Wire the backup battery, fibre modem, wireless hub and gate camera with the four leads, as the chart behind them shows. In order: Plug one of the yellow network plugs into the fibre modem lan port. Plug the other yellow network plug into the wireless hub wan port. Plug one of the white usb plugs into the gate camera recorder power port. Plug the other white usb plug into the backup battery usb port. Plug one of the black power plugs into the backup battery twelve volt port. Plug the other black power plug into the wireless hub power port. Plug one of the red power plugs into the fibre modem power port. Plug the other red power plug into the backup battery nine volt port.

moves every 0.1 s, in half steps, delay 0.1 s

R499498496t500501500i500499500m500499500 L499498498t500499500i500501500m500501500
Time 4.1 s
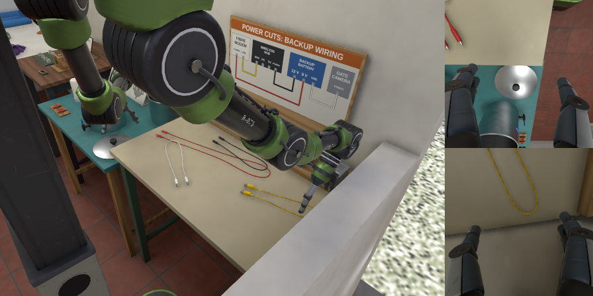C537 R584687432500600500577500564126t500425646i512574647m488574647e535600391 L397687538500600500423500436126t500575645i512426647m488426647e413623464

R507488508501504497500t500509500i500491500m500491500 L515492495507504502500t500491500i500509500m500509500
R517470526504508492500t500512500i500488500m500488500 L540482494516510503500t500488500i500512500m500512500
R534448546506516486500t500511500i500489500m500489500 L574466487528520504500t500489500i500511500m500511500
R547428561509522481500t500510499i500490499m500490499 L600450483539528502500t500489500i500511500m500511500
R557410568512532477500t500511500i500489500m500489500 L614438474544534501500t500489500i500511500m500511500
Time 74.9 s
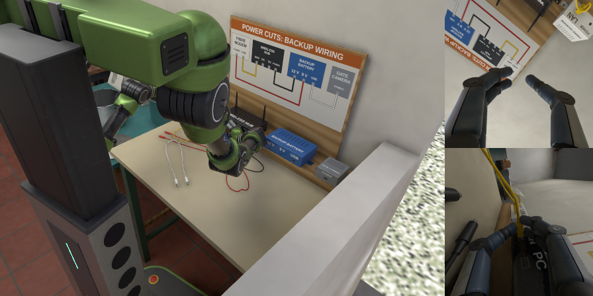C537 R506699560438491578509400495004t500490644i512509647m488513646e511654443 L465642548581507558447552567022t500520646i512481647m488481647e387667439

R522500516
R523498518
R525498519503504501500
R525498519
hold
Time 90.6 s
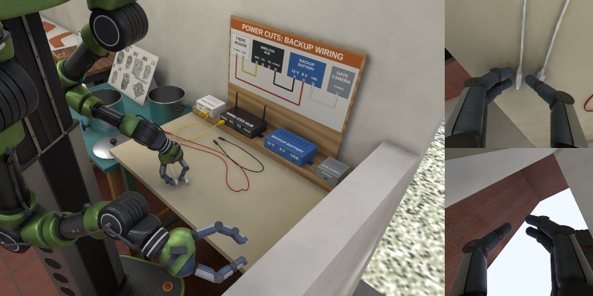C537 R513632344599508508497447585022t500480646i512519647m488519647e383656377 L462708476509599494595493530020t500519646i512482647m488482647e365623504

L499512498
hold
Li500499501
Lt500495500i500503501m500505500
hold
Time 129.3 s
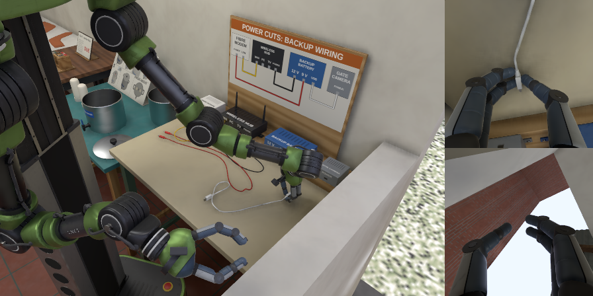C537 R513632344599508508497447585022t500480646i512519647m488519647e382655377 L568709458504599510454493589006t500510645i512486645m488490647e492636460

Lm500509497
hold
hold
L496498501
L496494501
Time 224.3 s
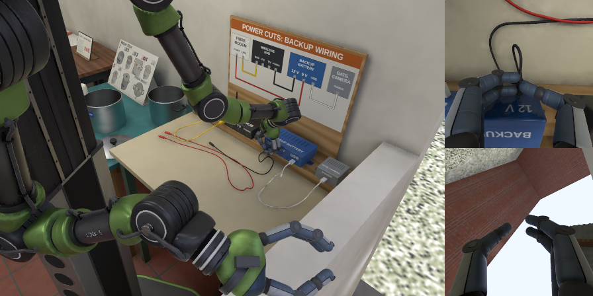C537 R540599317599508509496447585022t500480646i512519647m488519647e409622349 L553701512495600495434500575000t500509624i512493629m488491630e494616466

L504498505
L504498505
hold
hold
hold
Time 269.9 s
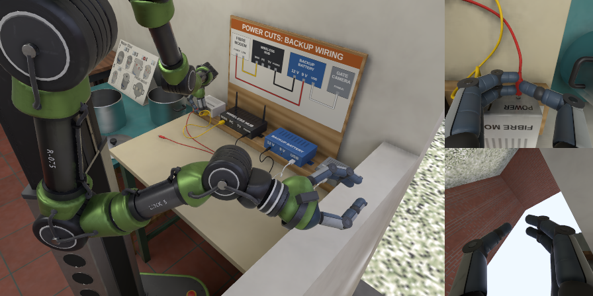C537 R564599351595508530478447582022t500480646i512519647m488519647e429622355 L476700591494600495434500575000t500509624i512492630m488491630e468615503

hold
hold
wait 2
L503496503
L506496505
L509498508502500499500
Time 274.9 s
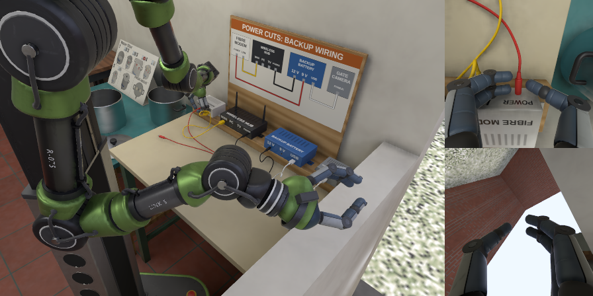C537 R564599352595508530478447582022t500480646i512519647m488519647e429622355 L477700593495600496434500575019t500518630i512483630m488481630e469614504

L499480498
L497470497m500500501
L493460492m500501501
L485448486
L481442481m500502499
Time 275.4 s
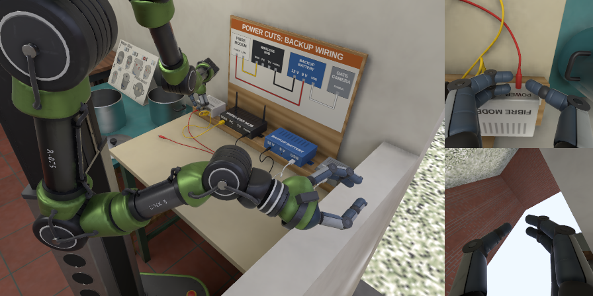C537 R564599352595508530478447582022t500480646i512519647m488519647e429622355 L476693592495600496434500575019t500518630i512483630m488481632e468616501

L482444483
L484458484
hold
L494488494
hold
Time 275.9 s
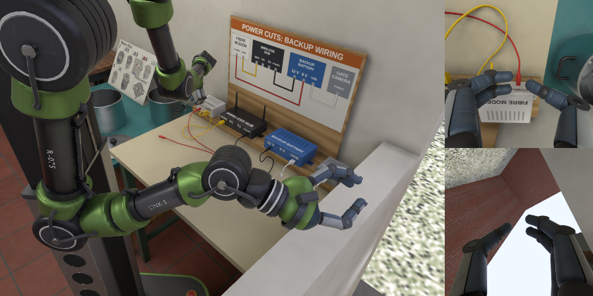C537 R564599351595508530478447582022t500480646i512519647m488519647e429622355 L474686589495600496434500575019t500518630i512483630m488482631e466618496

hold
hold
L491496490503486497500t500501500i500499500m500499500
L481496479506470494500
L470496465509452489500
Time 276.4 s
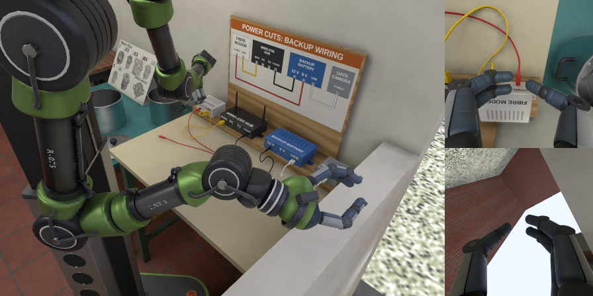C537 R564599352595508530478447582022t500480646i512519647m488519647e429622355 L473686589496600497430500571020t500519630i512483630m488482631e465618495

L461496458508440487500
L458496453508432487500
L455496449508428487500
L453498450507426487500
L452500448505426488500
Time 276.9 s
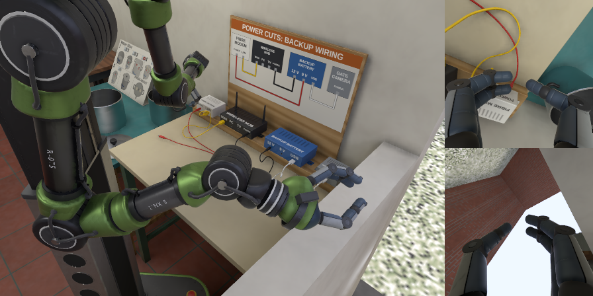C537 R564599351595508530478447582022t500480646i512519647m488519647e429622355 L465686579506600504405505532020t500519630i512482630m488482631e462621487

L452502448503426489500
L453506446501426489500
L453510446498426488500
L455516443494426489500
L457522444493426490500
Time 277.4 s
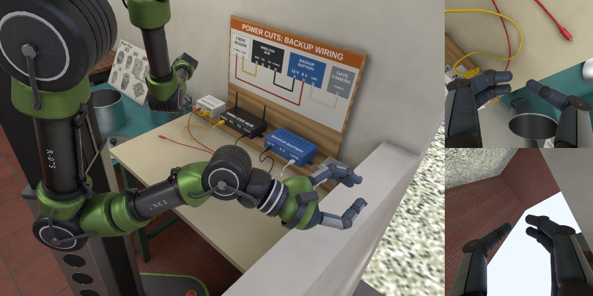C537 R564599351595508530478447582022t500480646i512519647m488519647e429622355 L456687569511599509403513480020t500519630i512482630m488482631e459623482

L457530442491426492500
L457538444491426492500
L457546444490426495500
L457556444491426499500
L457562444490428503500
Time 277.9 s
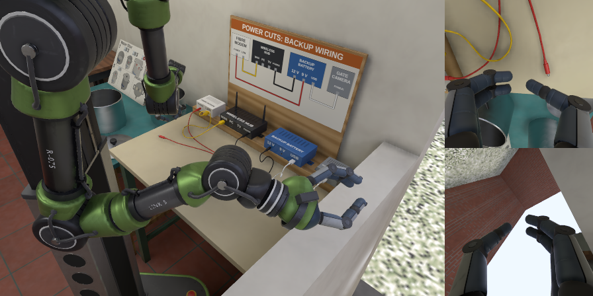C537 R564599351595508530478447582022t500480646i512519647m488519647e429622355 L447696558511599510427515433020t500519630i512482630m488482631e457623479

L461558451493440504500
L469548462495454506500
L479532475497472505500
hold
hold
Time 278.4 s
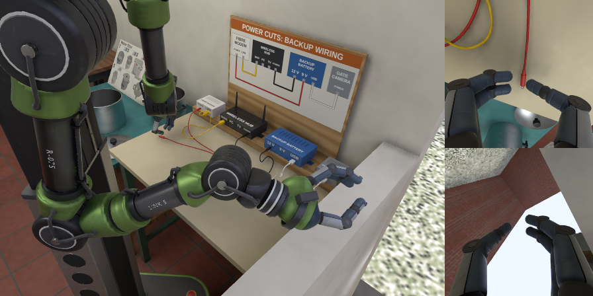C537 R564599351595508530478447582022t500480646i512519647m488519647e429622355 L441705551505599509451510414020t500519630i512482630m488482631e456623479

hold
hold
hold
hold
hold
L500500500
hold
hold
L500498500
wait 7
L489512499496496501500
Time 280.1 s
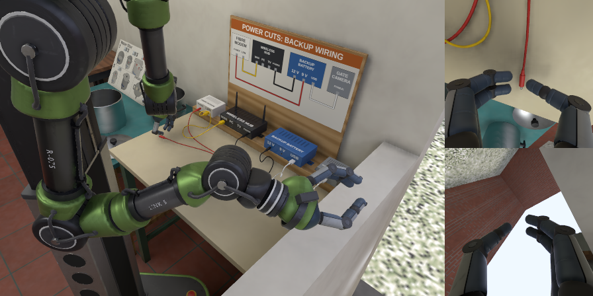C537 R564599351595508530478447582022t500480646i512519647m488519647e429622355 L441705551505600509451510413020t500519630i512482630m488482631e456623479

L482526502492494502500
L482534502
L490532501
L496530499
L497524499
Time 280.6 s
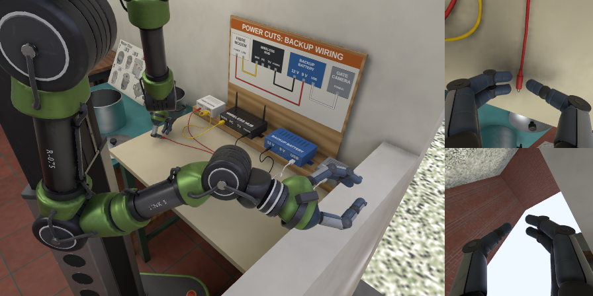C537 R564598352595508530478447582022t500480646i512519647m488519647e429622355 L439712551503600505453506412020t500519630i512482630m488482631e455622484

L499520498
L499516498
L499514498
L500516500500500500500
hold
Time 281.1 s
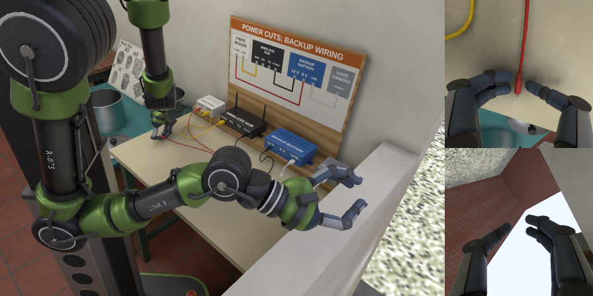C537 R564599351595507530478447582022t500480646i512519647m488519647e429622355 L439713551503600505453506412018t500517627i512482630m488482631e454621486

Lt500499502i500504500m500504500
Lt500498503i500505500m500505500
Lm500505500
Lt500498503i500505500m500505500
Lt500498503i500505500m500505500
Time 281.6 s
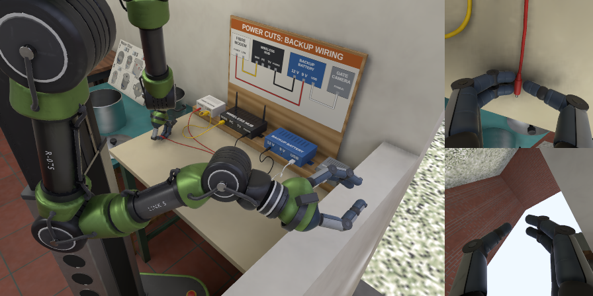C537 R564599351595507530478447582022t500480646i512519647m488519647e429622355 L439714551503600505453505412010t500514627i512487630m488487630e454621486

Lm500505500
Lt500503502i500505500m500500501
Lt500498500i500503498m500503498
Lt500488493i500510494m500511494
Lt500480485i500516489m500517489
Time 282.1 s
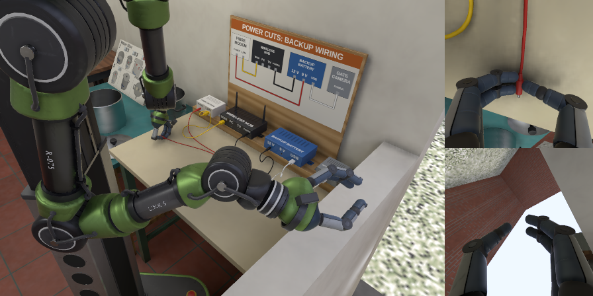C537 R564599351595507530478447582022t500480646i512519647m488519647e429622355 L439714551503600505453506412003t500511626i512491629m488490629e454622486

Lt500479484i500518488m500518488
Lm500519489
Lt500482487
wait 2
L499504498
L499498498
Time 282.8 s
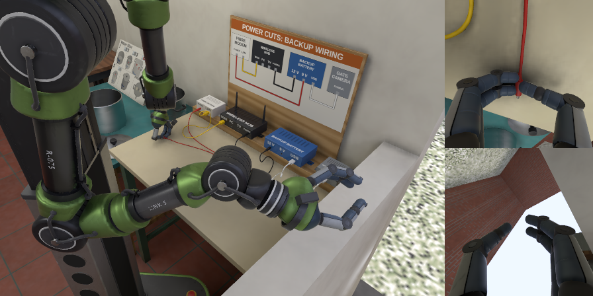C537 R564599351595507530478447582022t500480646i512519647m488519647e429622355 L439714551503600506453506412000t500509623i512492629m488490629e454622486

L499492498
L499486498
L499478498
L499472498
L499468498
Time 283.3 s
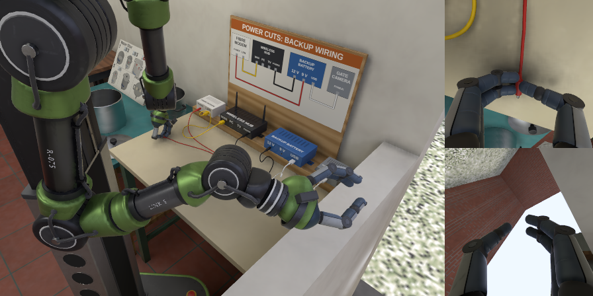C537 R564598352595508530478447582022t500480646i512519647m488519647e429622355 L439711551503600505453506412000t500509624i512492629m488490630e455622485

L501464497500504500500i500518488m500519487
L507454496498518501500
L518442492498538501500
L536438482499556503500
L552440471499566503500
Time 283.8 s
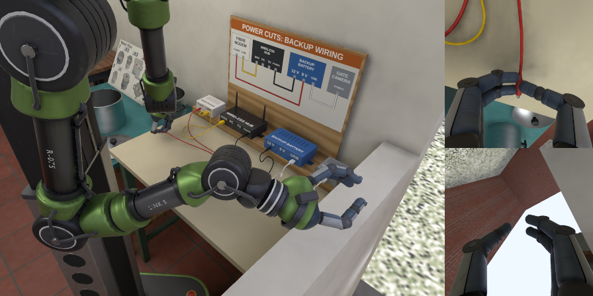C537 R564598352595508530478447582022t500480646i512519647m488519647e429622355 L441703551503600504443505418000t500509624i512492629m488490630e456623479

L567446460497572503500
L575454453496574501500
L584464446496576501500
L587470443496576501500
L589476438496576501500
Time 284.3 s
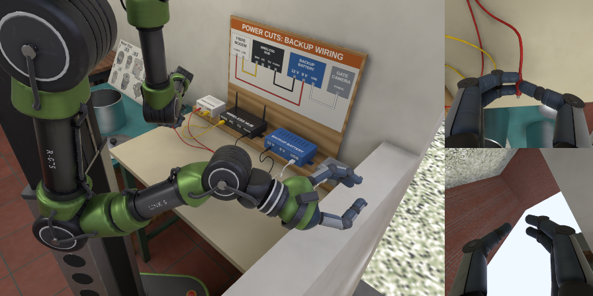C537 R564599351595508530478447582022t500480646i512519647m488519647e429622355 L455693542503600501410503457000t500509624i512492629m488490630e457624464

L593480435496574501500
L598482431496574501500
L602484426496574501500
L605488422498574501500
L609490419498572501500
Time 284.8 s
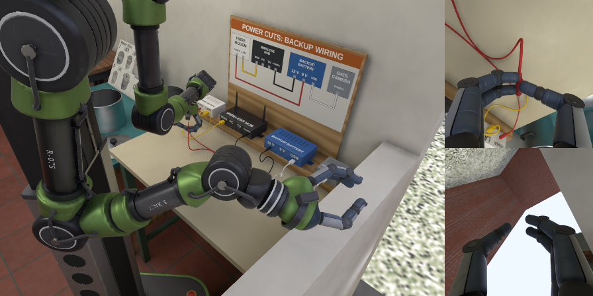C537 R564599351595508530478447582022t500480646i512519647m488519647e429622355 L475689529500600497400500509000t500509624i512492629m488490630e451624453

L611494419496568499500
L611494419496564499500
L612496418496560499500
L613498420496554499500
L616502421496548499500
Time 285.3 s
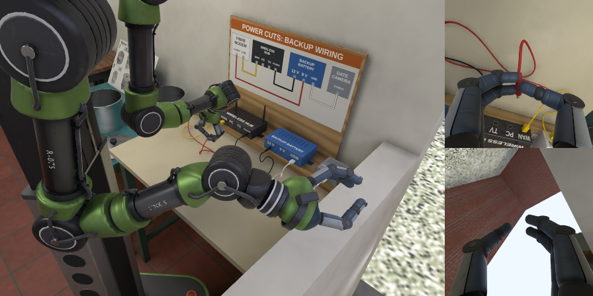C537 R564599351595508530478447582022t500480646i512519647m488519647e429622355 L500688511496600496417499556000t500509624i512492629m488490630e446623456

L616504423497540499500
L619506425497532499500
L621506430497524497500
L625510439499514496500
L627516451499508496500
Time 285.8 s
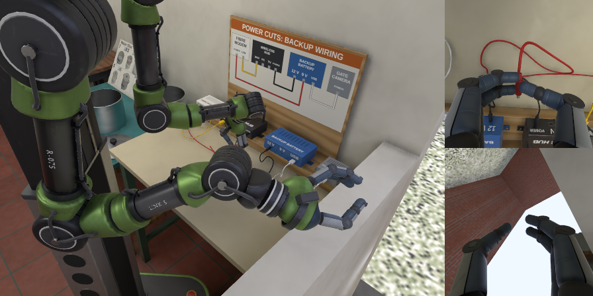C537 R564599351595508530478447582022t500480646i512519647m488519647e429622355 L522689497495600496431499573000t500509624i512492629m488490630e456624463

L630522473
L625528498498500501500
L601526520
L572522529
L539514525
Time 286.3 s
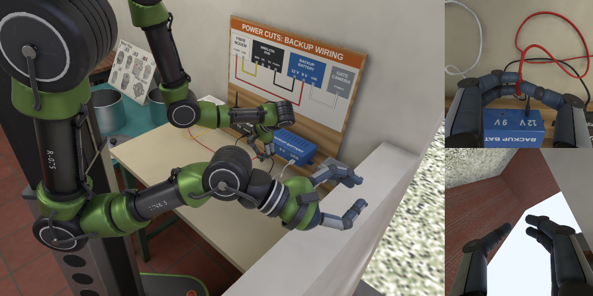C537 R564599351595508530478447582022t500480646i512519647m488519647e429622355 L547694495495600496433499574000t500509624i512492629m488490630e480622468

hold
hold
hold
hold
hold
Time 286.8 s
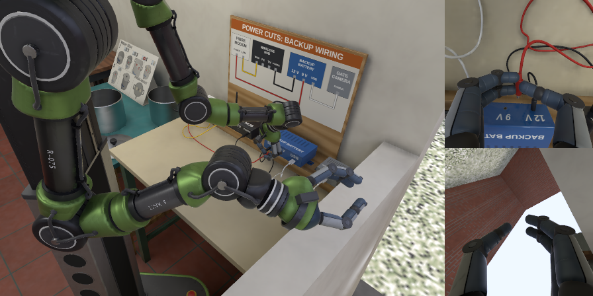C537 R564599351595508530478447582022t500480646i512519647m488519647e429622355 L550695497495600496433500574000t500509624i512492629m488490630e482621469

hold
hold
hold
hold
hold
L514508498
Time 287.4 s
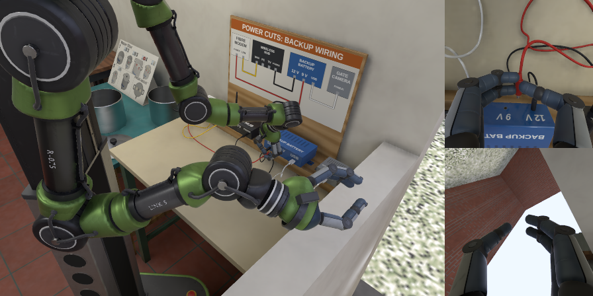C537 R564599351595508530478447582022t500480646i512519647m488519647e429622355 L550695497495600496433500574000t500509624i512492629m488490630e482621469

L530520495
L541524496
L537520499
L532514502
L525508507
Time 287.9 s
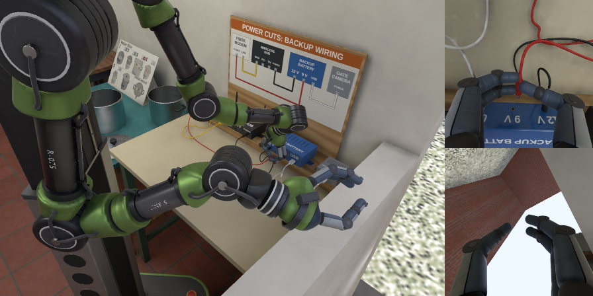C537 R564599351595508530478447582022t500480646i512519647m488519647e429622355 L558700497495600496433500574000t500509624i512492629m488490630e491618470

L519504509
L513502508
L509500510
L507500508
L504500505
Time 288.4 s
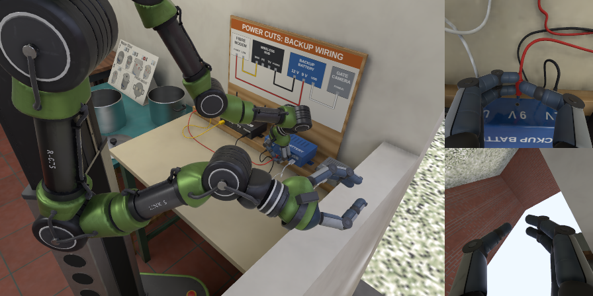C537 R564599351595508530478447582022t500480646i512519647m488519647e429622355 L561701499495600496433500574000t500509624i512492629m488490630e495616471

hold
hold
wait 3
L498498501498500501500
hold
hold
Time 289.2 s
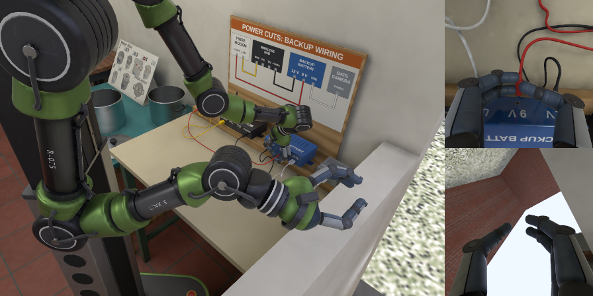C537 R564599351595508530478447582022t500480646i512519647m488519647e429622355 L561701499495600495433500574000t500509624i512492629m488490630e496616472

L501496502
L505496503500498500500
L506496505
L506498505
L504498507
